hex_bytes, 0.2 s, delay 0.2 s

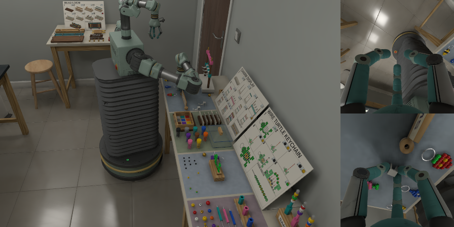R 102 1047 1681, 0 100 0, -100 0 0, 13, tips 0 -26 148, 8 4 147, -7 5 147. L -103 831 2122, 0 100 0, 95 0 -32, 32, tips 0 24 146, 21 -12 147, -21 -12 147. Base. Camera 1867, 2 61 80, 100 -3 0

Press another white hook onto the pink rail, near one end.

7FB7F3715800800800FFF80081A7F880080080080A7EE7F7800800800800800800C5A800800800800800800800800800800800800
